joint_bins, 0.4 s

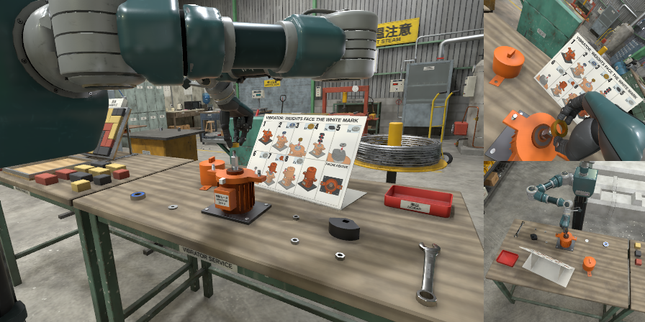R joints 89 43 -89 126 -128 86 -96, 488 -51 1064, 0 0 -100, 100 1 0, 26, tips 15 26 124, 24 67 126, 6 68 124, -10 42 57, -22 41 52. Torso joints 761. Base. Camera -140 -499 1190, 81 54 -23, 55 -83 -4

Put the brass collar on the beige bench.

134 112 132 121 136 137 132 31 128 128 128 128 128 128 128 128 128 128 128 128 128 128 128 128 128 128 128
